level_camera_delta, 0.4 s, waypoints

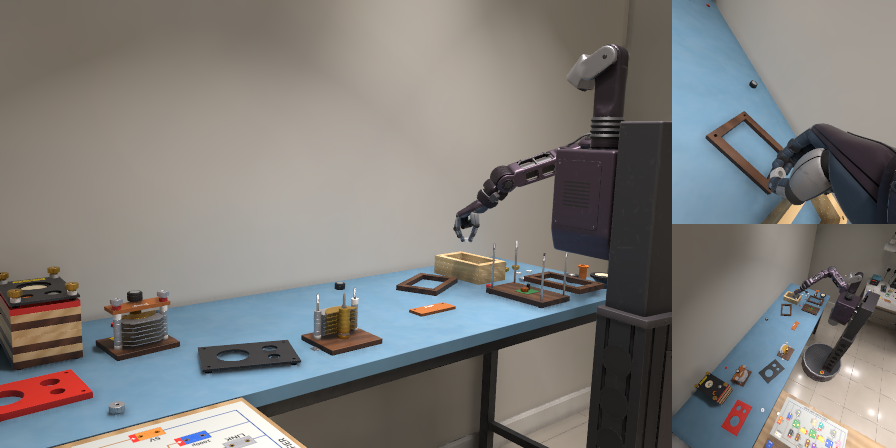R 388 302 1771, 0 100 -1, -89 0 46, 8, tips 13 28 104, 20 48 105, 5 50 105, -8 33 50, -17 32 47. Base. Camera 455, 0 15 99, 100 -1 0

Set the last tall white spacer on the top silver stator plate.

R500500500500500500492t501513496i499493497m500495498r500500500l500501500 B467573625
